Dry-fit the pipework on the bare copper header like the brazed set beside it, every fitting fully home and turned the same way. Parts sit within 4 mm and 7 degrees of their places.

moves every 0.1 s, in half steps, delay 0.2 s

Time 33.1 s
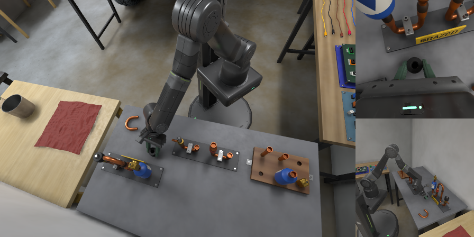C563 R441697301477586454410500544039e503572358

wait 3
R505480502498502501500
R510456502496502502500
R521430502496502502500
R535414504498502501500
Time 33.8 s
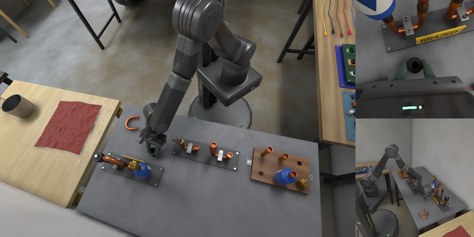C563 R442697301477586454410500545039e504571359

R546408505498502501500
R552410507496502502500
R556414507
R562418507498500501500
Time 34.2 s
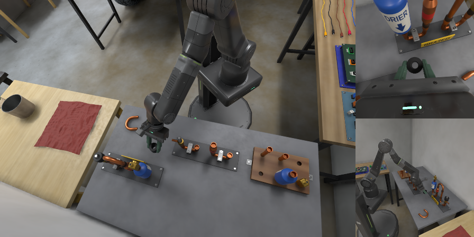C563 R447681302475584452411500546039e516561367

R570426508
R577436509498498501500
R577452509500496500500
R568472509504496498500
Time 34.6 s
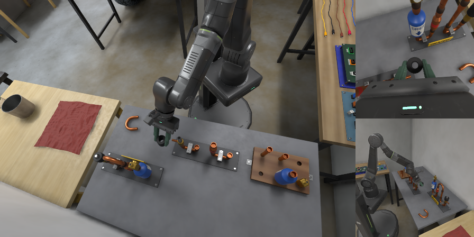C563 R462660304474583451412500547039e531552380

R549496506505496498500
R530512504505498498500
R515514504
R505506502502500499500
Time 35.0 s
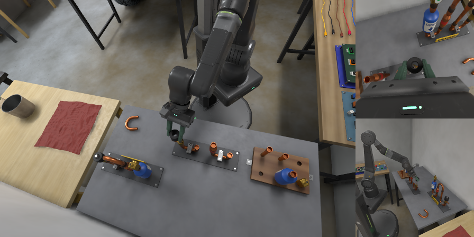C563 R475654305475584452411500545039e540548388

hold
hold
hold
R503504501
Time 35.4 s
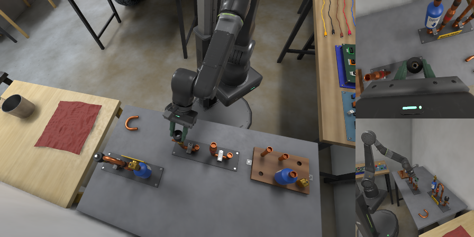C563 R478656306477586454410500544039e540549387

R503512503
R503514501
R501514502
R501514502
